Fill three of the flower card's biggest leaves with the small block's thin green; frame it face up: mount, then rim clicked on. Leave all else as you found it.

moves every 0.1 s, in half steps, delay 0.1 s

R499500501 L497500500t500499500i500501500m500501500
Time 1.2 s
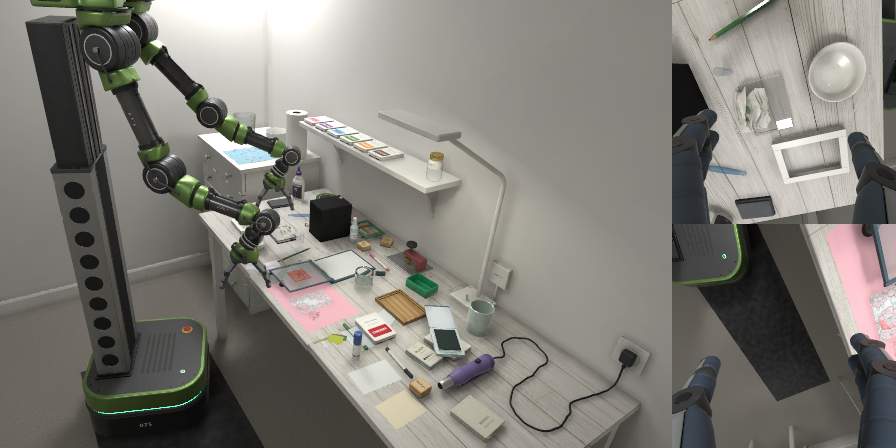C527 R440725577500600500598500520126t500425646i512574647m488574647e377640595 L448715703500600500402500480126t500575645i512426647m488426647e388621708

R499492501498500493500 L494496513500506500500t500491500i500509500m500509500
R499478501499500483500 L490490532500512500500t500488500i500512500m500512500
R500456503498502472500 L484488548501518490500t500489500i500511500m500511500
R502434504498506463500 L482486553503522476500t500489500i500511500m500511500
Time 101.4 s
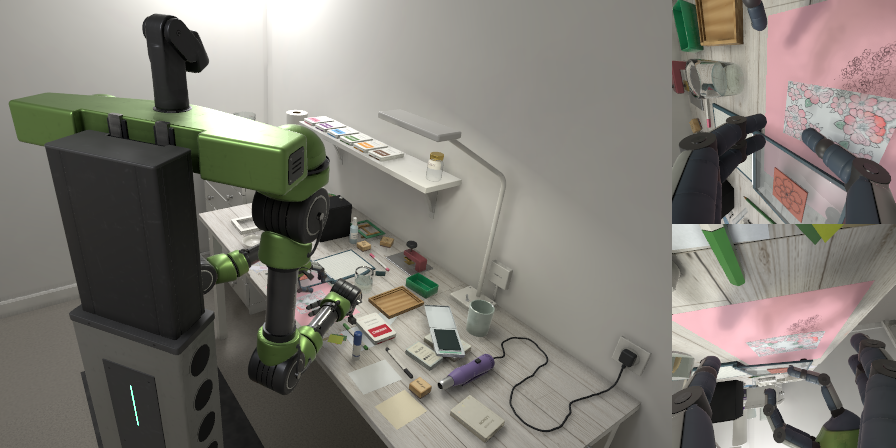C527 R509739571458571557416494445126t500425646i512574647m488574647e478695454 L496736596551579534434562457035t500527645i512474647m488474646e412687529

R497552497 L498546496
R499554499501500499500 L498550496
R499546499 L497544497
R499536499 L497532497
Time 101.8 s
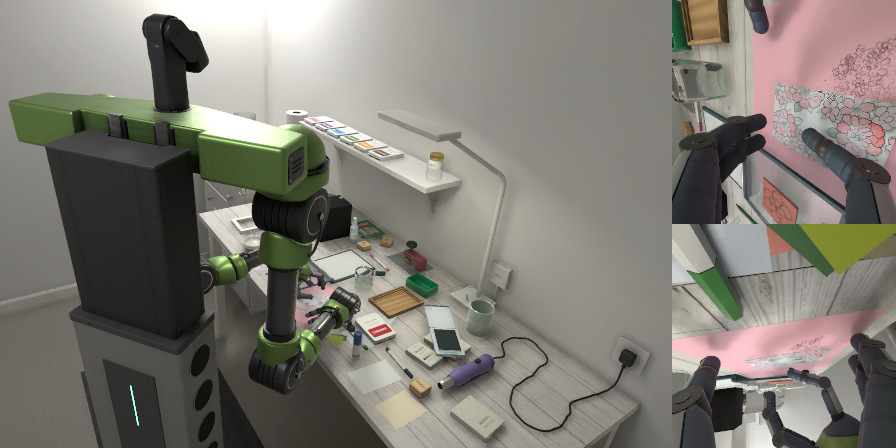C527 R509748571458571557416495445126t500425646i512574647m488574647e479695454 L496743596552579534434562457035t500527645i512474647m488474646e412687529

R499522499 L485518492
L472510483
L459506474
L452504470
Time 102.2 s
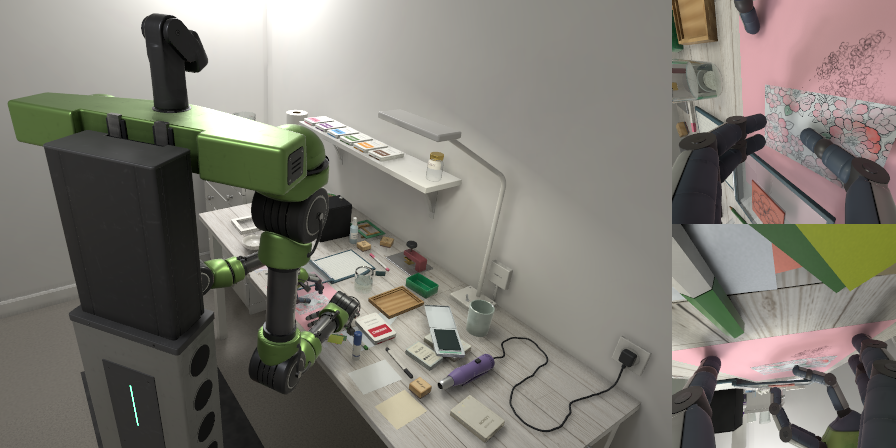C527 R509750572459571558416495445126t500426646i512575646m488574647e479695454 L494746594552579534434562457034t500525645i512474647m488474646e411687528

L449502467t500503501
L447502466t500504501
Rt500498499i500498501 L446502465
L447504466t500505501
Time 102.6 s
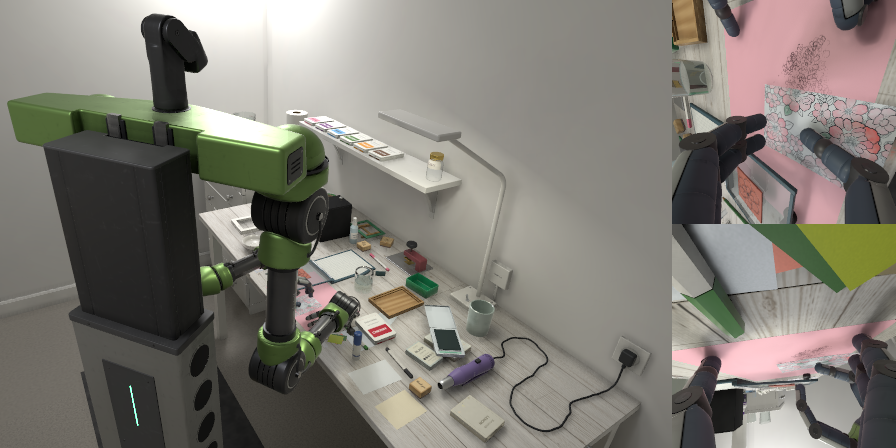C527 R509750572459571558416496445126t500426646i512575646m488574647e479695454 L486746589552579534434562457034t500525645i512474647m488474646e403691522

L452504470
L462502477t500505501
Ri500498501 L475492486t500506501
R498512496 L487478494
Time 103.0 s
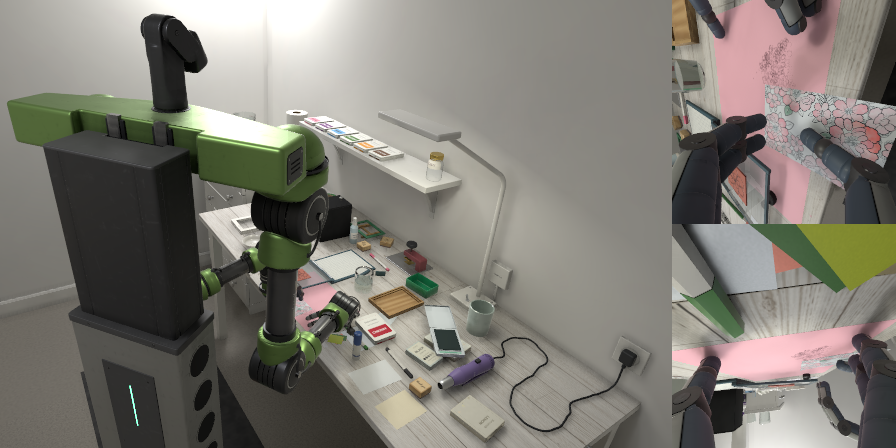C527 R509750572459571557416495445126t500425646i512575646m488574647e479695454 L477746583552578534434562457034t500526645i512474647m488474646e395694516

R501502490t500498499i500497501 L496460499
R506486484 L500448500t500499500
R510462477 L501450499t500497499
R513442474i500499501 L500460497
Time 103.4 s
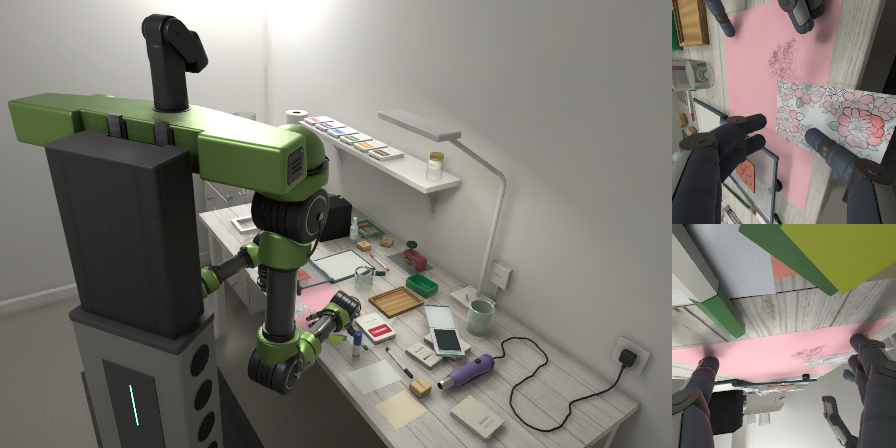C527 R510749570458571557416495445126t500424645i512573647m488574647e478695454 L476739583552579534434562457039t500530646i512474647m488474646e394694515

R513442474t500501501i500501500 L500476497
R510456480 L499490499t500499500
R507474490i500501499
hold
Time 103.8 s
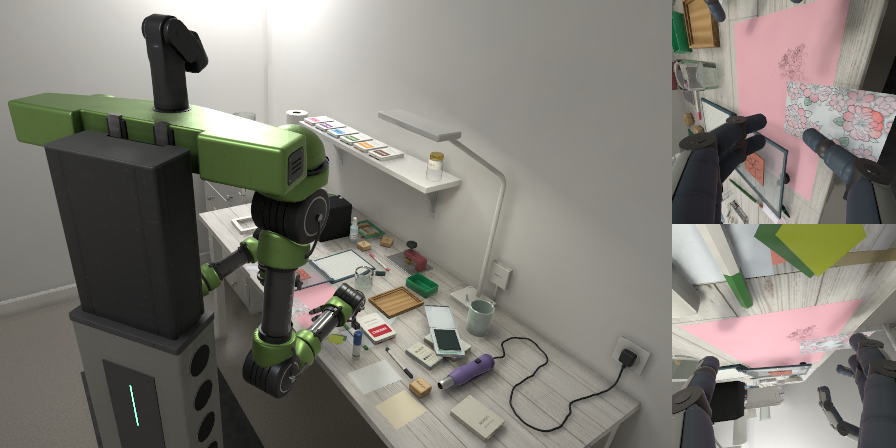C527 R512739566459571557416495445126t500424645i512573647m488574647e476695451 L476735583552579534434562457036t500527645i512474647m488474646e395694515

hold
Ri500501500
hold
R497500497500502500500t500504500i500495500m500496500 L496500499
R486500495497512503500t500512500i500488500m500488500 L480494504501494499500
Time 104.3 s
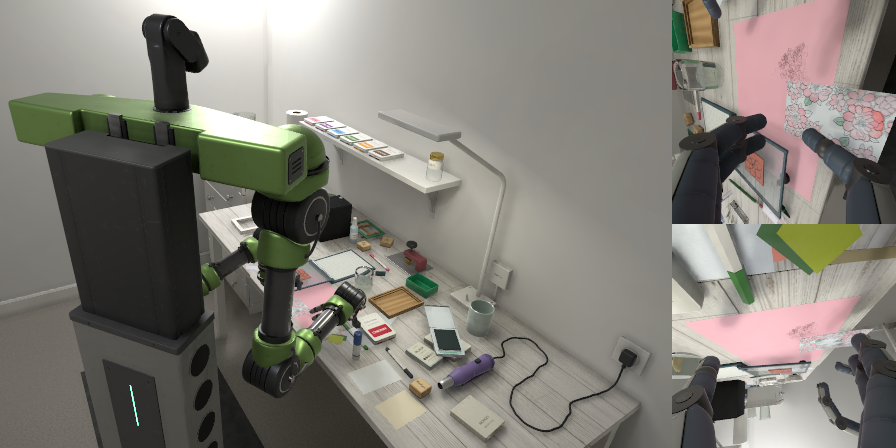C527 R512738566459571557416495445126t500425646i512574646m488574647e476695451 L476735583552579534434562457036t500527645i512474647m488474646e395694515

R473498492495524503500i500488500 L459484509504488498500
R457494488492540506500t500511499i500489499m500489499 L434474513505480497500
R448492486490552508500t500510500i500489500m500490500 L416466519508476497500
R441490485488562511500t500511500i500489500m500489500 L402462522510472495500
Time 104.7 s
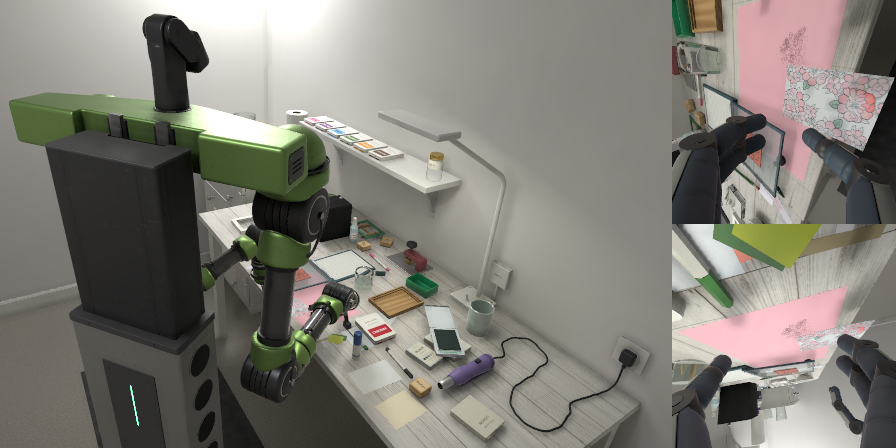C527 R508738565466573560409491460104t500438646i512559647m488560647e475694446 L469732585550577539438563453036t500527645i512474647m488474646e391695513

R438488485488568511500t500512500i500488500m500488500 L394460526511470494500
R437486486492574512500t500511500i500488500m500489500 L388458526511466494500
R435486485495574512500t500511500i500488500m500489500 L387456527514466494500
R434486484499574513500t500511500i500488500m500488500 L385454526512466495500
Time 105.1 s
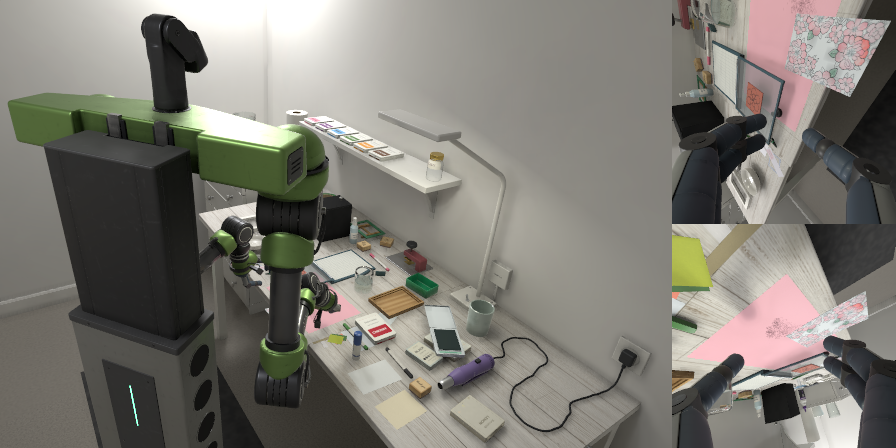C527 R498736562484575564402483495080t500450646i512547647m488548647e482693440 L452725589545573551448568448036t500527645i512474647m488474646e383696506

R432486482504574514500t500511500i500488500m500488500 L385454526512466495500
R431488484508574515500t500512500i500488500m500488500 L387456527512466495500
R431490484512572516500t500512500i500489500m500488500 L387456527514466494500
R431492484517570518500t500505500i500495500m500495500 L387456527514466494500
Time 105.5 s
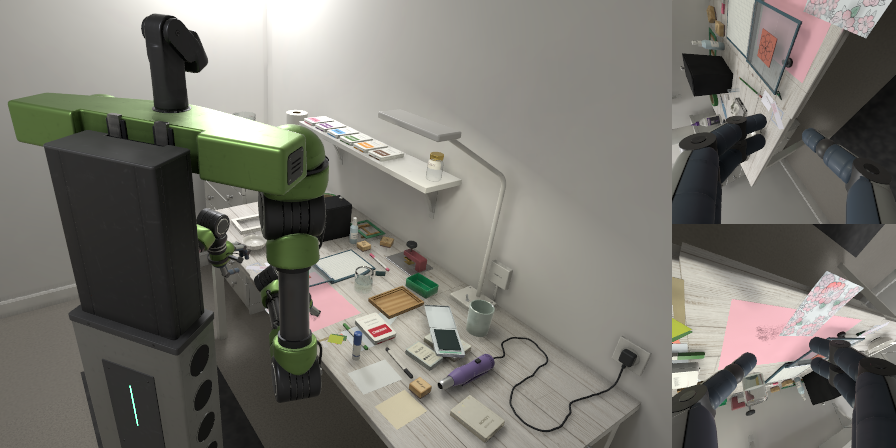C527 R486733559511573567413474542050t500465646i512532647m488533647e490694446 L429715595534567566464574444036t500527645i512474647m488474646e378696498

R431492484522566520500t500506500i500496500m500495500 L387454527512466495500
R431496487530560524500t500507498i500495499m500495499 L388454526512466495500
R433500488540554528500t500502500i500499500m500499500 L388456526512466495500
R436504494544552529500t500501500i500499500m500499500 L388456526512464495500
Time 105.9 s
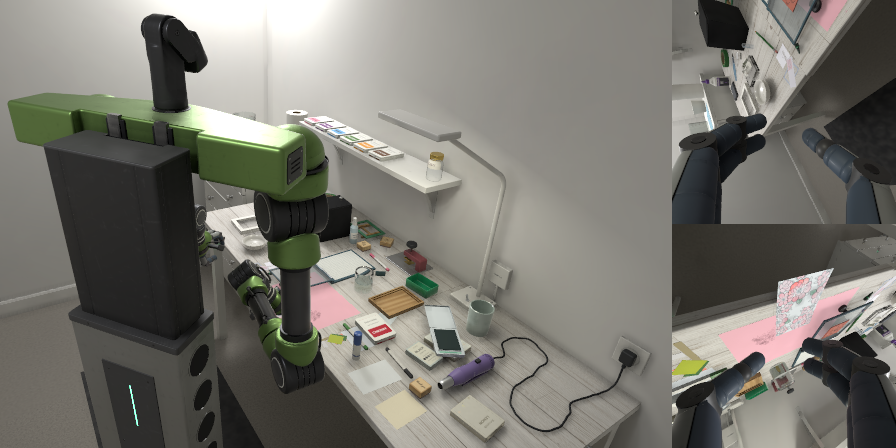C527 R476731557528566569436459565038t500472646i512527647m488527647e490695455 L411708599524561576476579443036t500527645i512474647m488474646e377695492

R438508498543554527500 L387454527512464495500
R441518506538560521500 L390454527511466494500
R447528511533564514500 L392456527511468494500
R457540518536562511500 L409464523510472495500
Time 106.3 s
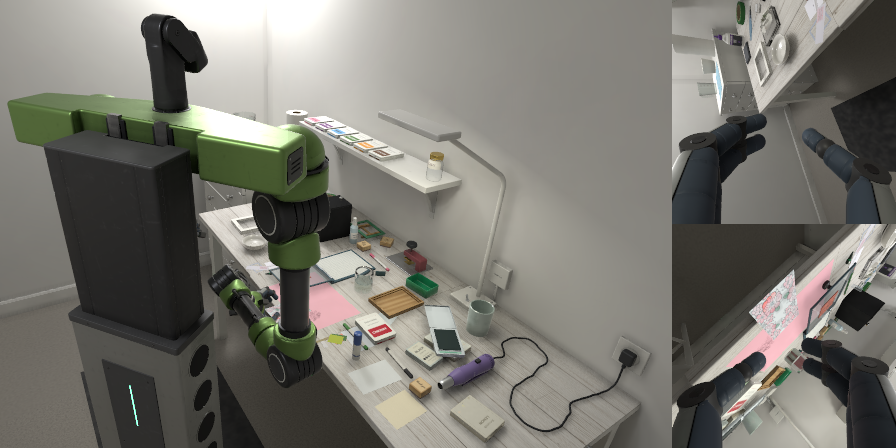C527 R464732557546552572471432568036t500473646i512526647m488526647e488696460 L389699605507554584493584446036t500527645i512474647m488474646e380695492

R464550522544554510500 L429472517508478497500
R471558523554546511500 L457484509507486498500
R474560523560542514500
R476560524560540514500 L496498499
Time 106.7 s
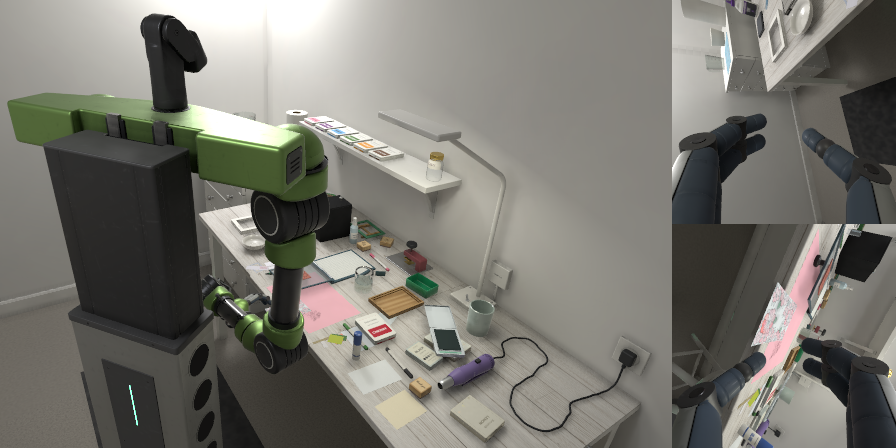C527 R457741561566536566496414551036t500473646i512526647m488526647e479696470 L377694608498550586501586450036t500527645i512474647m488474646e381696495

R476558524560538514500
R478550521552532511500
R484540515539526511500
R490526508525516509500
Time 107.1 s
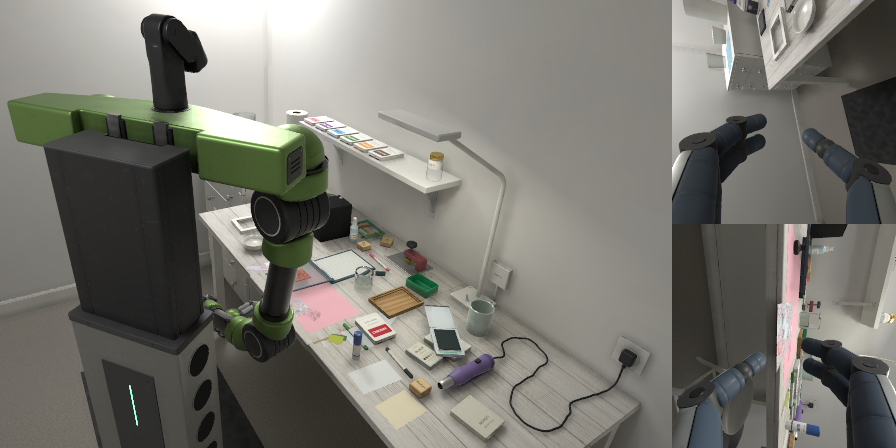C527 R454750565579519559510402518036t500473646i512526647m488526647e471694478 L376694608498550587502587450036t500527645i512474647m488474646e381696495

hold
hold
hold
hold
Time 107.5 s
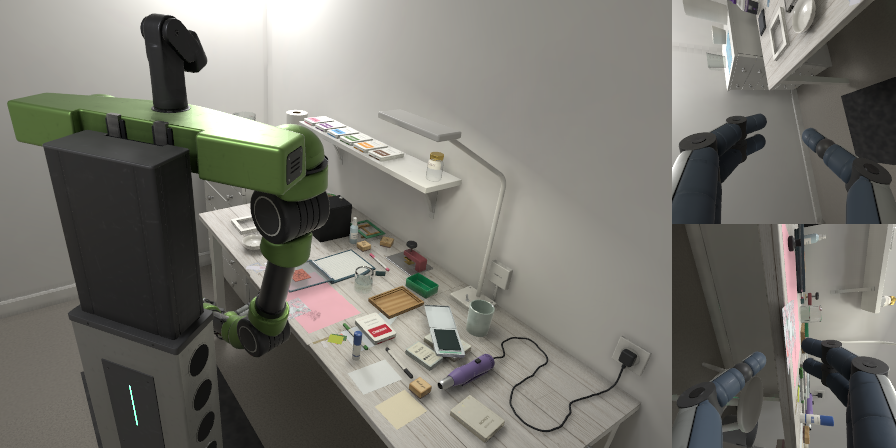C527 R453752566581517556514402510036t500473646i512526647m488526647e468693481 L376694608498550587501587450036t500527645i512474647m488474646e381696495

hold
hold
hold
R503500500 L503500497
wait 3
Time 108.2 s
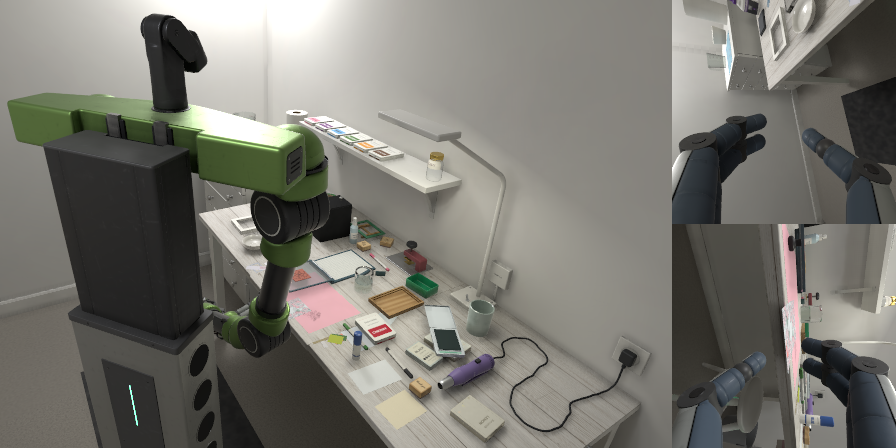C527 R453752566581518556514402510036t500473646i512526647m488526647e468693481 L376694608498550587501587450036t500527645i512474647m488474646e381696495

R515504508
R528504517501500499500
R542506525
R545506527
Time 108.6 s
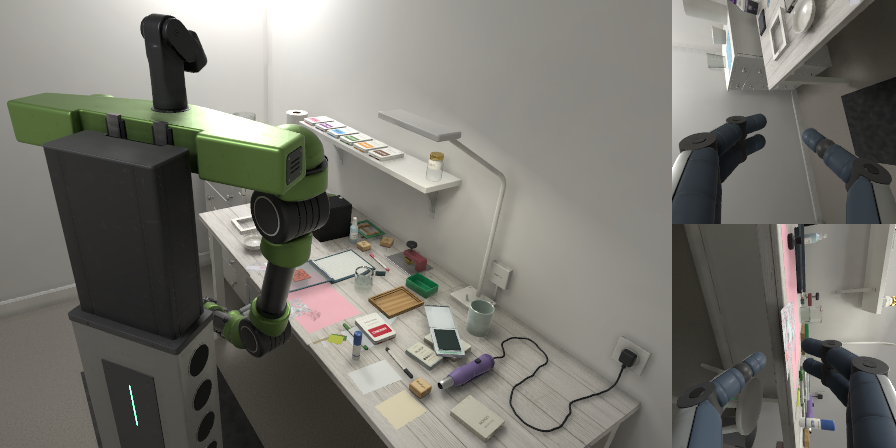C527 R456752568581517556514401510036t500473646i512526647m488526647e469693481 L376694608498550587501587450036t500527645i512474647m488474646e381696495

R544506526
R538504523501500501500
R525504514
R513502506
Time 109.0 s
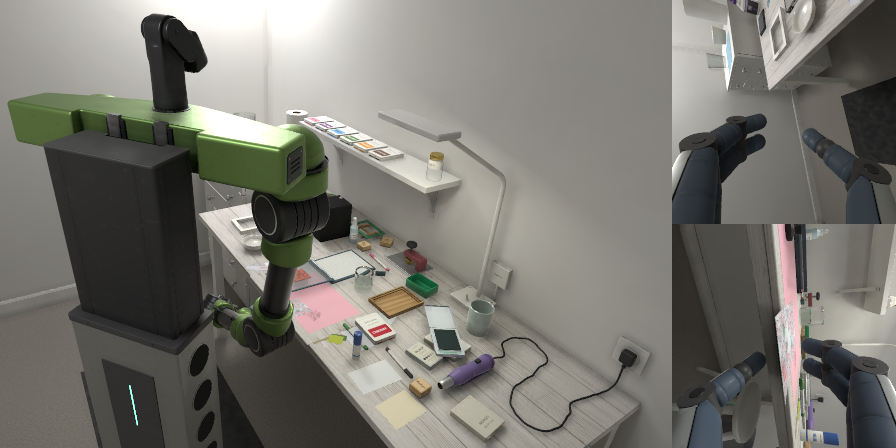C527 R463753572581517556514401510036t500473646i512526647m488526647e471693482 L377694608498550587501587450036t500527645i512474647m488474646e381696495

hold
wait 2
Rt500505500i500495500m500495500
hold
Rt500505500i500495500m500495500
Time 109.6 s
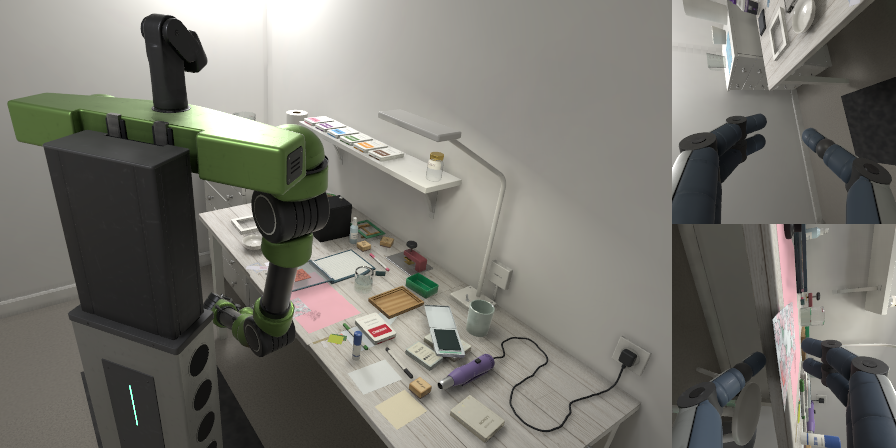C527 R464753573581517556514401509034t500474646i512525647m488525647e471694482 L376694608498550587501587450036t500527645i512474647m488474646e381696495

Rt500505500i500495500m500495500
Rt500505500i500495500m500495500
Rt500505500i500495500m500495500
Rt500505500i500495500m500495500
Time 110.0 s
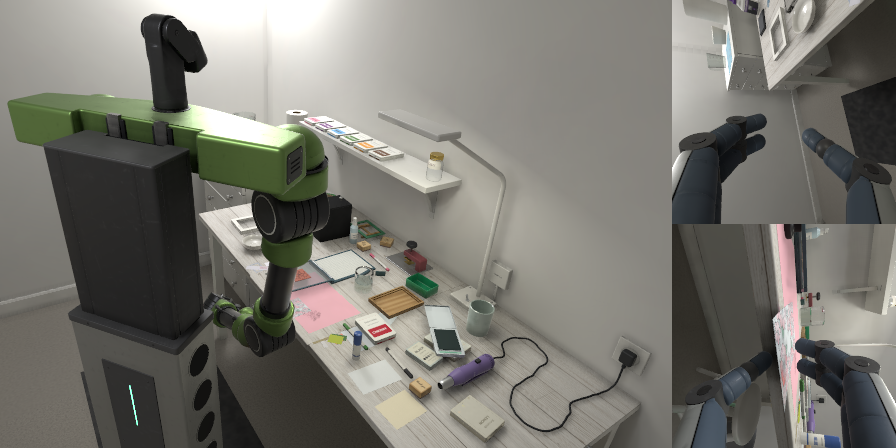C527 R464753573581517556514401509023t500479646i512520647m488520647e471694482 L376694608498550587501587450036t500527645i512474647m488474646e381696495

Rt500505500i500495500m500495500
Rt500505500i500495500m500495500
Rt500505500i500495500m500495500
Rt500502499i500498499m500498499
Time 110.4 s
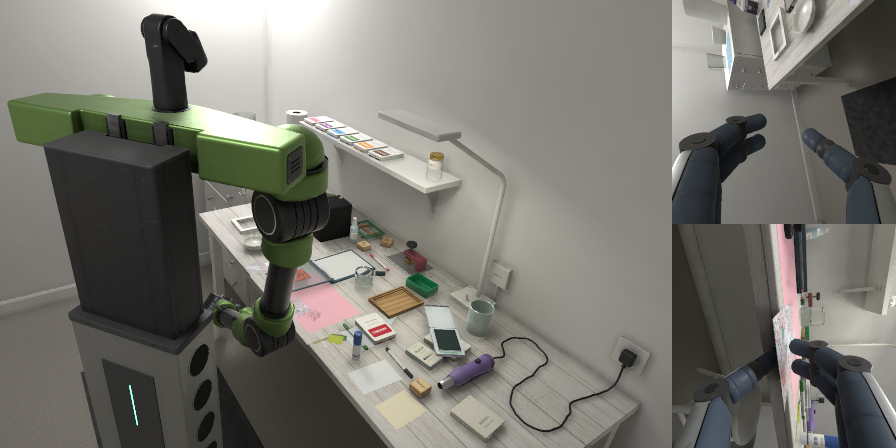C527 R464753573581517556514401509010t500486646i512513647m488514647e471694482 L376694608498550587501587450036t500527645i512474647m488474646e381696495

Rt500502499i500498499m500498499
hold
Rt500502500i500499500m500498500
hold
Rm500499500
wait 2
Rt500501500
hold
Rt500499501i500500501m500500501
hold
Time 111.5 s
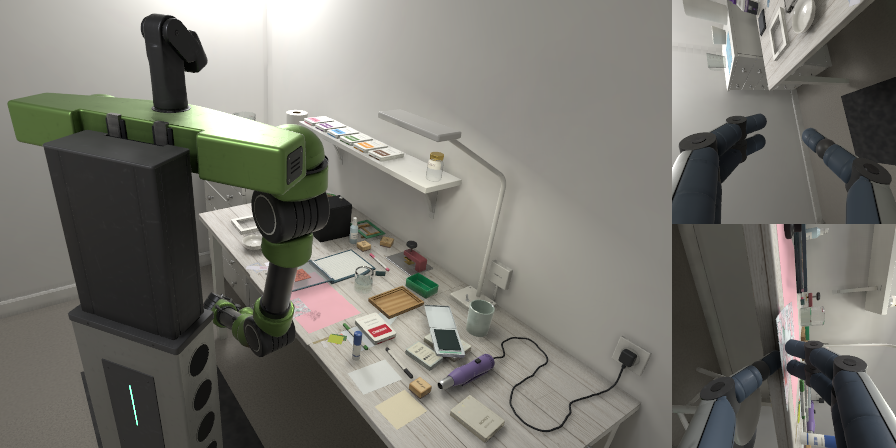C527 R464753573581517556514401509002t500490646i512510647m488510647e471694482 L376694608498550587501587450036t500527645i512474647m488474646e381696495

hold
Rt500499500
R501492499503500497500
R501478499507500490500
R503462500511500485500
R506454503512500481500
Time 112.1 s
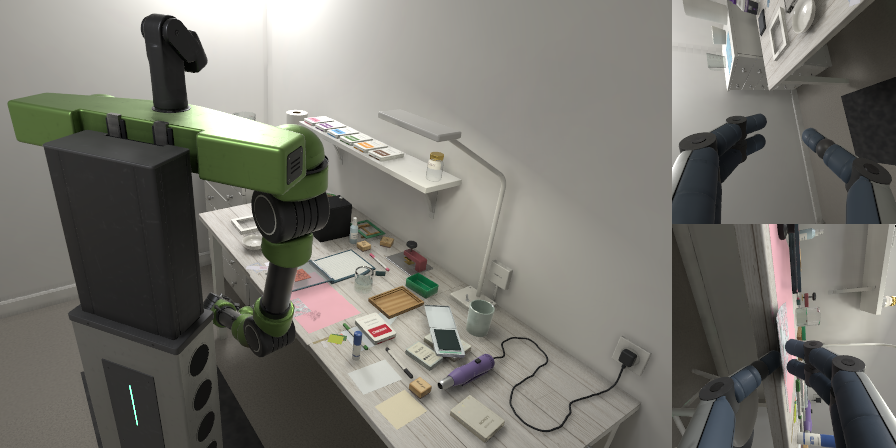C527 R464751573581515556512401508003t500490646i512510647m488509647e471694481 L376694608498550587501587450036t500527645i512474647m488474646e381696495

R509450505513500479500
R513448506513500479500
R520440507512500484500
R529426507
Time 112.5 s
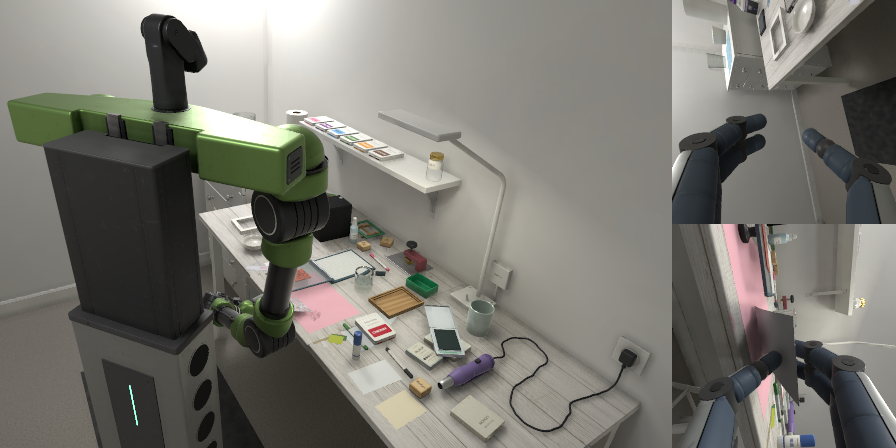C527 R466741575582499557499400500003t500489646i512510647m488509647e471694481 L376694608498550587501587450036t500527645i512474647m488474646e381696495

R544416508501502499500
R569412510
R590412514499502504500
R600412514497500506500
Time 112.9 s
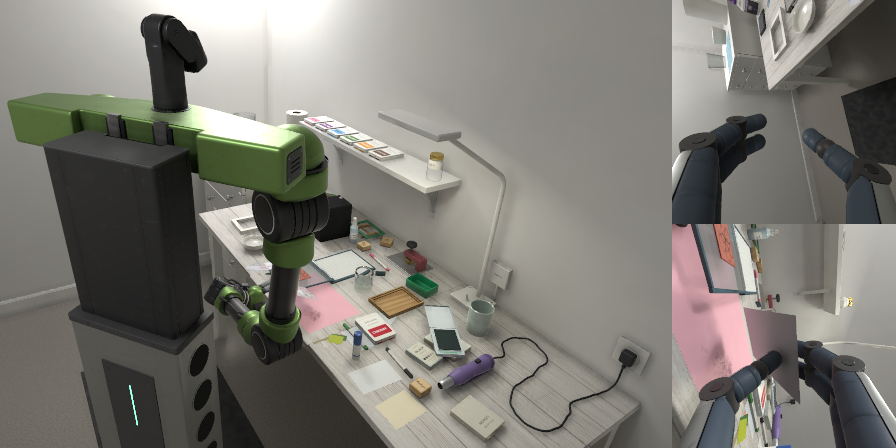C527 R473728576582497557498400499003t500489646i512510647m488510647e476695476 L376694608498550587501587450036t500527645i512474647m488474646e381696495

R601410516497500506500
R601410516496500504500
R603414517496500504500
R606422517496502504500
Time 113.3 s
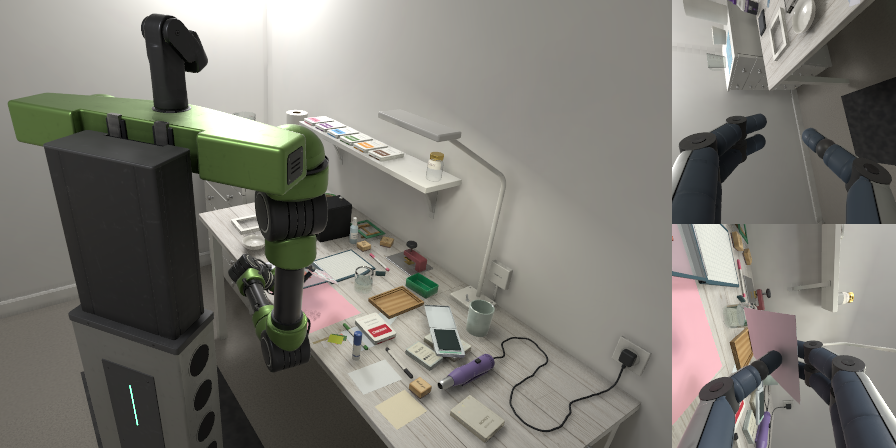C527 R493710580582502557502400501003t500489646i512510647m488510647e482696470 L377694608498550587501587450036t500527645i512474647m488474646e381696495

R613438518497502506500
R621458520497502506500
R629486521497500506500
R629512521497500506500
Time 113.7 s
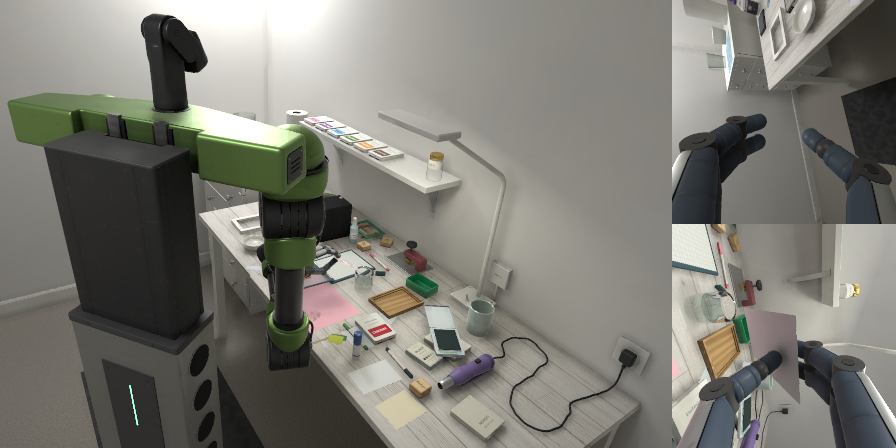C527 R513700584583507556506400504003t500489646i512510647m488510647e483696470 L377694608498550587501587450036t500527645i512474647m488474646e381696495

R624536520496500504500
R619556521496502504500
R614570519496502504500
R612576519497500506500
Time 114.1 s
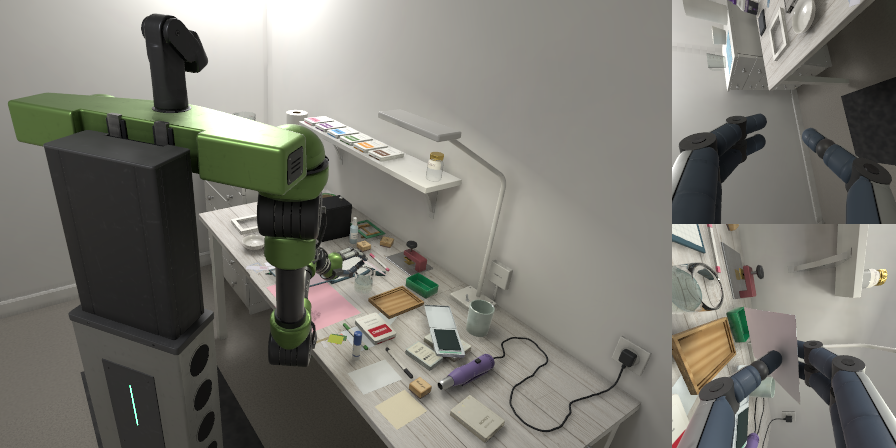C527 R535706588583511555509401506003t500489646i512510647m488510647e485696473 L377694608498550587501587450036t500527645i512474647m488474646e381696495

R610576518496500507500
R607576518496500507500
R596568516496500507500
R576556511
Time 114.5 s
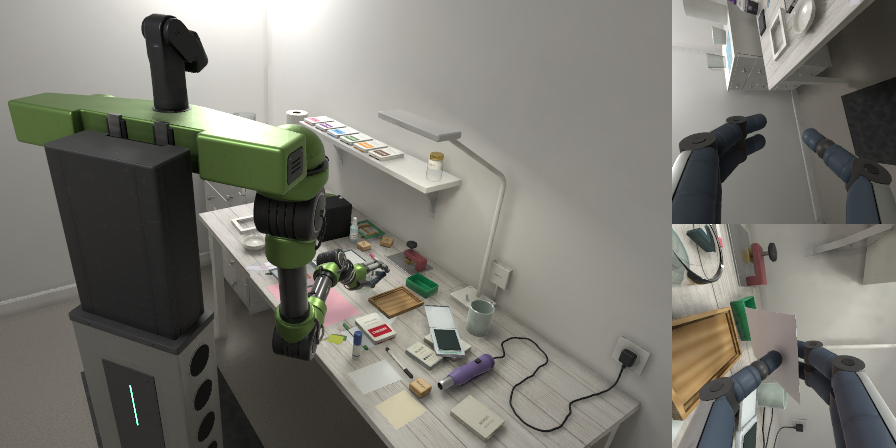C527 R555719592582515555512401508003t500489646i512510647m488510647e488695479 L377694608498550587501587450036t500527645i512474647m488474646e381696495

R548538506
hold
R506508500
hold
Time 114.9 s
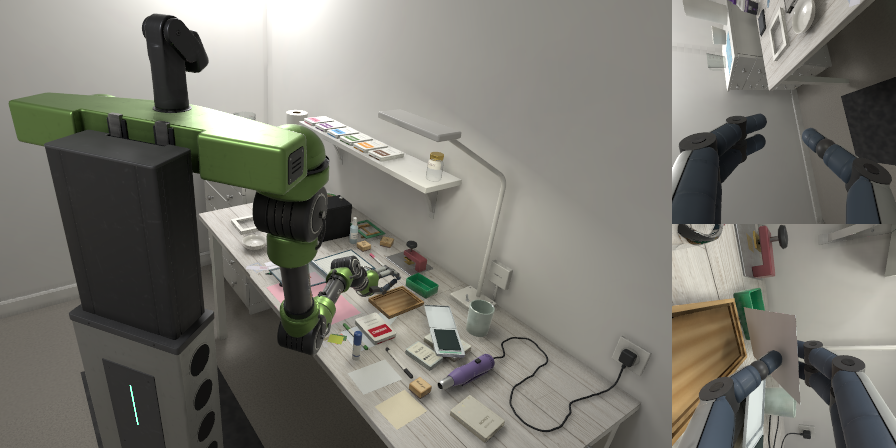C527 R563725594582516555514401509003t500489646i512510647m488510647e491694483 L377694608498550587501587450036t500527645i512474647m488474646e381696495

hold
hold
R500520500499500501500
R501538499
R500548497497498503500
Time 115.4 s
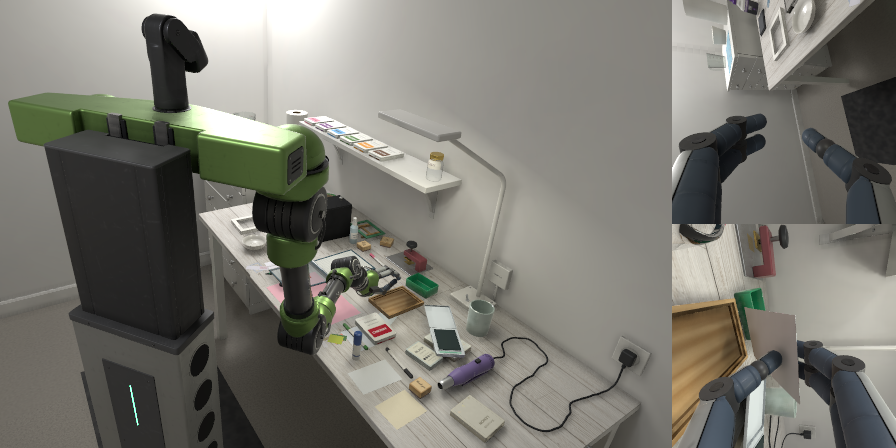C527 R563726594582517555514401509003t500489646i512510647m488510647e491694484 L377694608498550587501587450036t500527645i512474647m488474646e381696495

R498544496495498506500
R496534496489500515500
R493524493484500524500
R490522493479500532500
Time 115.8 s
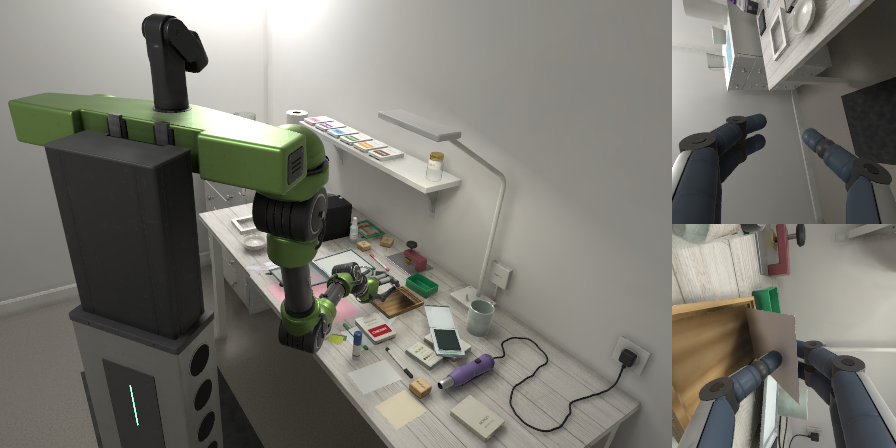C527 R563734594581522555518402512003t500489646i512510647m488509647e492694485 L377694608498550587501587450036t500527645i512474647m488474646e381696495

R490522493476500535500
R493522496477500538500
R494524495475500540500
R496526496474500538500
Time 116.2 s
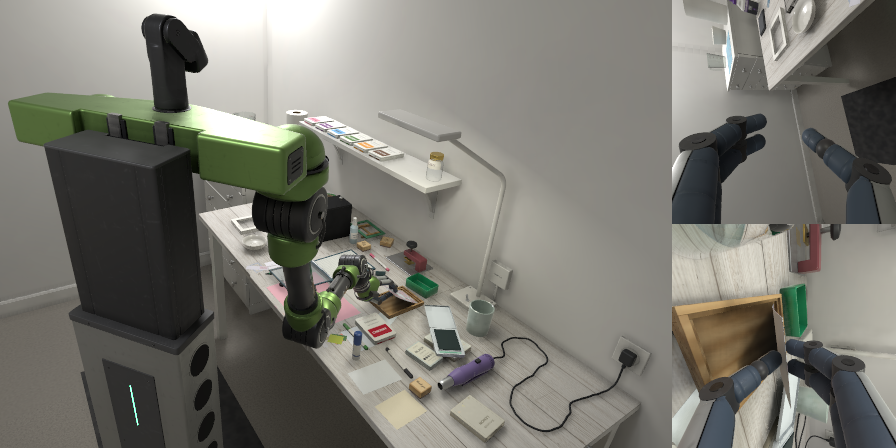C527 R561738592574544550537410525003t500489646i512510647m488509647e494692489 L377693608498550587501587450036t500527645i512474647m488474646e381696495

R497526497475500537500
R499522499480500528500
R499516499486500522500
hold
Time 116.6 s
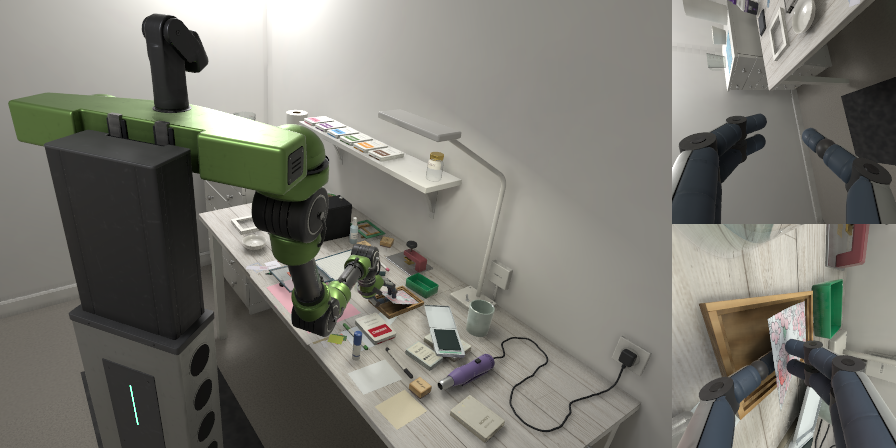C527 R560743592562566542554425537003t500489646i512510647m488509647e499689497 L377694608498550587501587450036t500527645i512474647m488474646e381696495

R500504497496500507500
hold
hold
hold
